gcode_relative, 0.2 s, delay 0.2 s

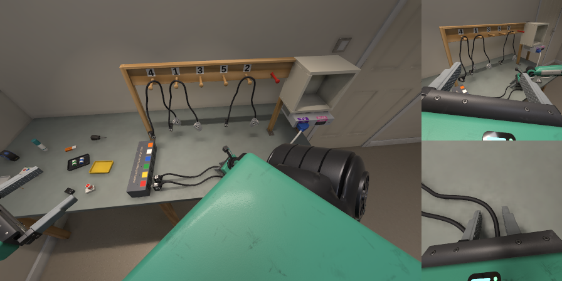R 407 -449 16, 63 8 -77, 14 -99 1, 38. L 470 71 471, 24 -97 -7, -96 -23 -16, 110. Camera 105 -57 803, 45 -48 -75, -73 -68 0

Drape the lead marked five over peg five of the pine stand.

T1 G91 G1 X0.1 Y1.1 Z0.1 A-0.2 B0.3 C0.4 S0.3
T2 G91 G1 X0.3 Y0.2 Z-0.1
